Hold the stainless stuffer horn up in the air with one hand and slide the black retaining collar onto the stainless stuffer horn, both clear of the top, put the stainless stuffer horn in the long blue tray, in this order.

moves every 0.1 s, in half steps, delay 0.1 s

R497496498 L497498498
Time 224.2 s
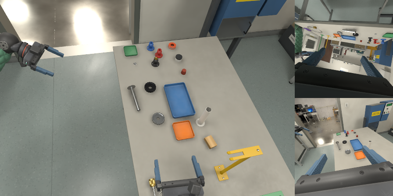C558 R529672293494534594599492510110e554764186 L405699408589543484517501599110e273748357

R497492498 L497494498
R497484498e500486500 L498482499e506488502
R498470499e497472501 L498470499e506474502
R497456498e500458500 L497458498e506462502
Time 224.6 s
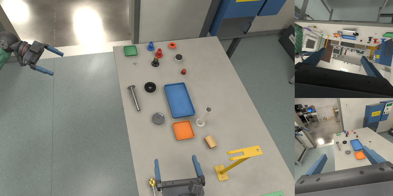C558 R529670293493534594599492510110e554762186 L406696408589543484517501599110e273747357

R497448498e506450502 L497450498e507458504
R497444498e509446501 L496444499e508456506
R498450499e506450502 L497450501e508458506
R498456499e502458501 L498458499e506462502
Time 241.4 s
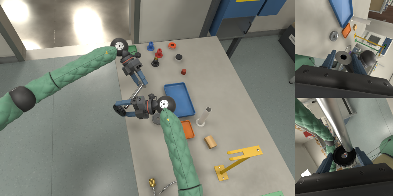C558 R477719362406533506531593479069e554725237 L505718396556552436544416470049e368711366

R481494482497496498500 L474490478487506498500
R484494485498496496500 L476494482488504499500
R488494489 L483492486491502499500
R493494493500498500500 L488494492494502498500
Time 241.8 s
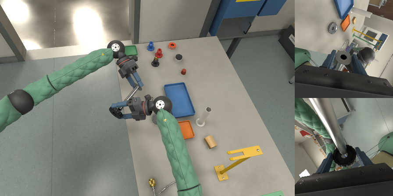C558 R473718359406535503534592479069e554724237 L500717392554545429543413477049e365715365

R495496497
hold
hold
L497496498
hold
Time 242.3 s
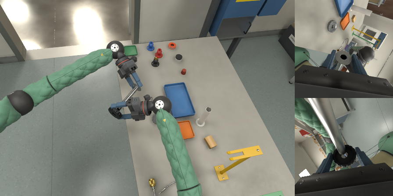C558 R473718359406535502534592479069e554724237 L499717392554544428542412478049e364716365

R498496499
R499496502
R503496507
R505496511
R505496511
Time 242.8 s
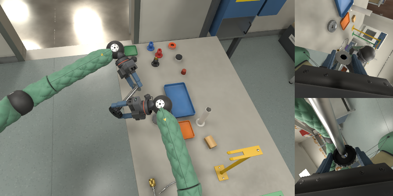C558 R474718360406535502534592479069e554724238 L499717392554544428542412478049e364717365

R505496511501500498500
R505496511 L497496498
R505496511
R503496509
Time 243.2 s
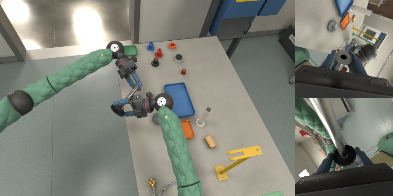C558 R475718363406535502534592479069e554724240 L499717392554544428542412478049e364717365

R503496507
R502496504
R501496503
hold
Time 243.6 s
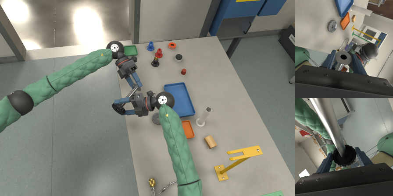C558 R477718364406535502534592479069e553724241 L499717392554544428542412478049e364717365

hold
hold
R501496503
R507496512
R515496524
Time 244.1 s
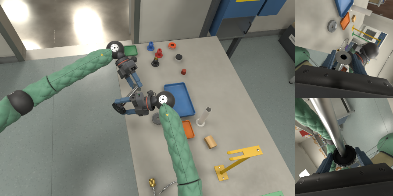C558 R477717365406535502534592479069e553724242 L499717392554544428542412478049e364717365

R522496536
R530494546
R532494550e477500557
R530494546
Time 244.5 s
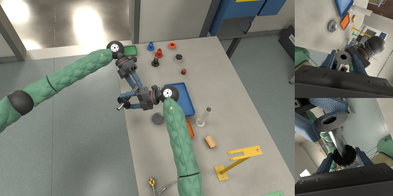C558 R483717374406535502534592479069e552723248 L499717392554544428542412478049e364717364

R524494540
R517496528
R508496517 L497496498500500500514
R503496507
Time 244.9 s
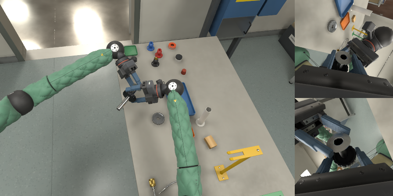C558 R488717382406535502534592479069e549721256 L499717392554544428542412478049e364717365

hold
hold
hold
L492492504
L486486514
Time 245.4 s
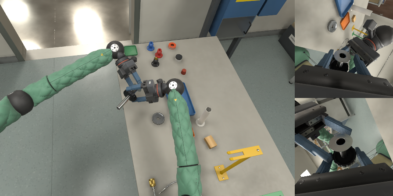C558 R489717382407535502534592479069e549721257 L499717392554544428542412478063e364717365

L473478530
L462472535501498498497
L452468526504494498500
R496494499 L446472505506490494495e454520501
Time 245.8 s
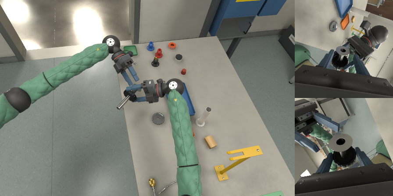C558 R489717382407535502534592479069e549721257 L493713398555544429542412478060e361714367

L446482474511484491500
L448492449514480490495
L450496438513480487500
L458500434513482487500
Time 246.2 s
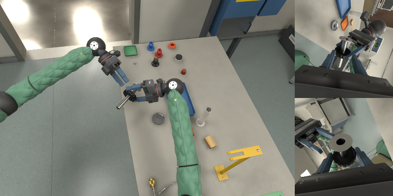C558 R489717382407535502534592479069e549721257 L482710391566546441540412475050e344722366

R499498497 L479506441509486489500
L501512448506490494500
L522520459502494497500
L533522469501498498497
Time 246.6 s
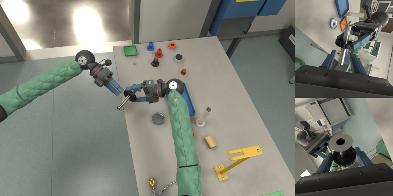C558 R489717382407535502534592479069e549721256 L480712379574546451537411473050e330732360

L532518473500500500497
L523512479500500500497
L513508487
R496494499 L506502492
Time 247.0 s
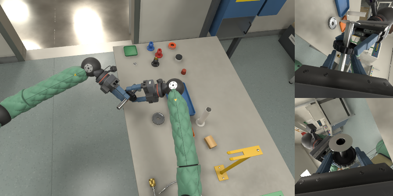C558 R489717382406535502534592479069e549721257 L486717374575545451537411473047e334735358

L501498496
hold
L498498499500500500460
L498496499500500500460
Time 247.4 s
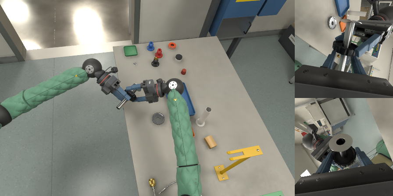C558 R489717382407535502534592479069e549721257 L487717374574545451537411473038e335735358

R498496499 L498496499500500500474
hold
L496496499
hold
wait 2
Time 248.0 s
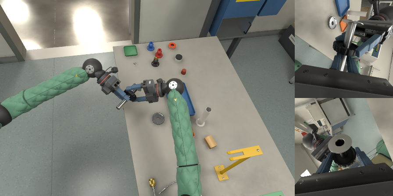C558 R489717382406535502534592479069e549721257 L487717374574546451537411473019e335735358

R502498501
R506496509
R512496518497502501500 L497494498501500498500
R518496527
R522496532499502502500 L497496501
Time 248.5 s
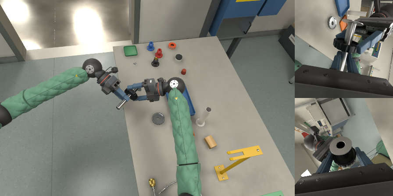C558 R490717385406535502534592478069e548721259 L487717374574545451537411473019e335735358

R521496533500502500500
R517496528500502500500
R514496522
R509496516500502500500
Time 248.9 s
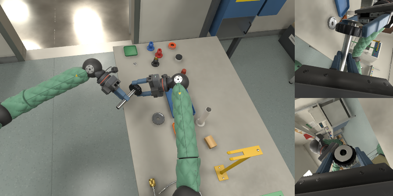C558 R495717392406534503533592477069e546719264 L487717374574545451537411473020e335735358

R503496509
R501496506
R501496503
L496496495
